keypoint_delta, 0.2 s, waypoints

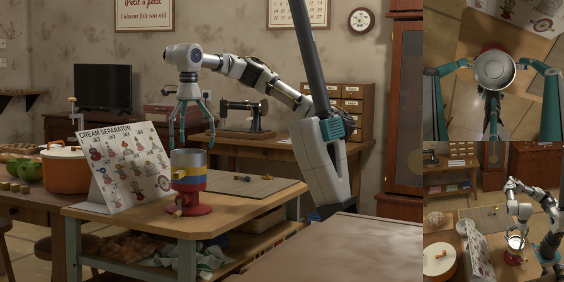R -74 294 1950, 0 100 0, 68 0 74, 136, tips 0 -75 199, 65 38 199, -64 38 200. Base. Camera 526, 0 14 99, 100 -1 0

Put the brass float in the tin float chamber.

R504488508510501510492501490t500510500i493496500m507495500 B500500500
